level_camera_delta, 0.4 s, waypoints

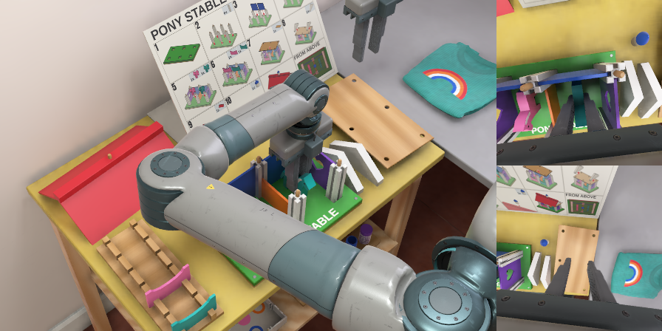R 256 995 1133, 0 100 0, 79 0 61, 37. L 99 1126 871, 0 100 0, 75 0 66, 20. Base. Camera 1908, 0 78 63, 100 0 0

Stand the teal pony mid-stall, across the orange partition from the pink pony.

R500500500500500500501 L500508500500500500480 B500500500
